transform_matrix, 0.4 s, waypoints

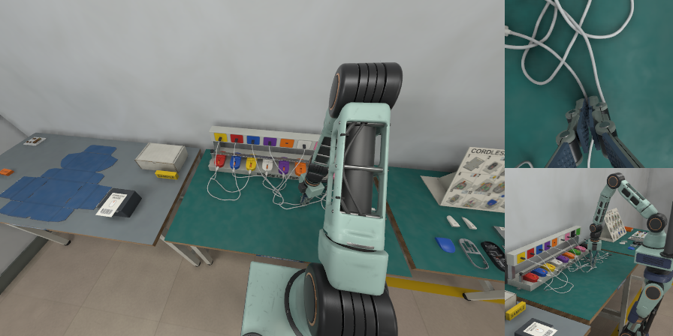R 450 -50 23, 3 -4 -100, -90 -44 0, 3. Base. Camera -3 146 770, 64 9 -76, 14 -99 0
matrix: 0.436 -0.899 0.025 0.450 -0.899 -0.437 -0.042 -0.050 0.049 -0.004 -0.999 0.023; gripper: 0.003
base: 0.000 0.000 0.000

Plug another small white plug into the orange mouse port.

matrix: 0.340 -0.940 0.012 0.447 -0.939 -0.340 -0.045 0.003 0.046 0.004 -0.999 0.025; gripper: 0.000
